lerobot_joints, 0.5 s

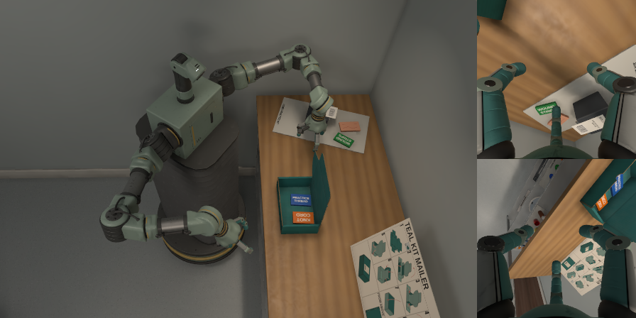R joints 124 67 -118 112 -95 71 157, 495 -296 1062, 33 33 -88, 62 62 47, 81, tips 0 -49 146, 42 24 147, -42 24 147. L joints 102 58 -100 107 131 -107 92, 465 320 987, 0 -1 -100, -99 -17 1, 106, tips 0 61 147, 53 -31 147, -53 -31 146. Torso joints 364. Base. Camera 790 -745 2356, -32 47 -82, 82 57 0
{"right_j1.pos": 124.5, "right_j2.pos": 66.6, "right_j3.pos": -118.3, "right_j4.pos": 112.5, "right_j5.pos": -94.6, "right_j6.pos": 71.2, "right_j7.pos": 157.1, "right_grip.pos": 57, "right_thumb_x.pos": 0.0, "right_thumb_y.pos": -48.9, "right_thumb_z.pos": 146.2, "right_index_x.pos": 42.4, "right_index_y.pos": 24.0, "right_index_z.pos": 146.5, "right_middle_x.pos": -42.1, "right_middle_y.pos": 24.0, "right_middle_z.pos": 146.6, "left_j1.pos": 102.3, "left_j2.pos": 58.0, "left_j3.pos": -100.2, "left_j4.pos": 107.2, "left_j5.pos": 130.6, "left_j6.pos": -106.7, "left_j7.pos": 92.2, "left_grip.pos": 75, "left_thumb_x.pos": 0.0, "left_thumb_y.pos": 61.1, "left_thumb_z.pos": 146.5, "left_index_x.pos": 52.6, "left_index_y.pos": -30.8, "left_index_z.pos": 146.7, "left_middle_x.pos": -52.7, "left_middle_y.pos": -30.8, "left_middle_z.pos": 146.5, "t1.pos": 363.8, "forward.pos": 0.0, "left.pos": 0.0, "turn_left.pos": 0.0}

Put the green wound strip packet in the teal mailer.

{"right_j1.pos": 124.5, "right_j2.pos": 66.7, "right_j3.pos": -118.3, "right_j4.pos": 112.6, "right_j5.pos": -94.7, "right_j6.pos": 71.3, "right_j7.pos": 157.2, "right_grip.pos": 57, "right_thumb_x.pos": 0.0, "right_thumb_y.pos": -49.5, "right_thumb_z.pos": 146.7, "right_index_x.pos": 42.5, "right_index_y.pos": 24.2, "right_index_z.pos": 146.5, "right_middle_x.pos": -42.2, "right_middle_y.pos": 24.7, "right_middle_z.pos": 146.0, "left_j1.pos": 96.7, "left_j2.pos": 53.3, "left_j3.pos": -94.6, "left_j4.pos": 71.8, "left_j5.pos": 130.3, "left_j6.pos": -112.1, "left_j7.pos": 58.3, "left_grip.pos": 75, "left_thumb_x.pos": 0.0, "left_thumb_y.pos": 61.3, "left_thumb_z.pos": 146.5, "left_index_x.pos": 52.9, "left_index_y.pos": -31.1, "left_index_z.pos": 146.6, "left_middle_x.pos": -53.0, "left_middle_y.pos": -31.1, "left_middle_z.pos": 146.5, "t1.pos": 363.8, "forward.pos": 0.0, "left.pos": 0.2, "turn_left.pos": 0.0}
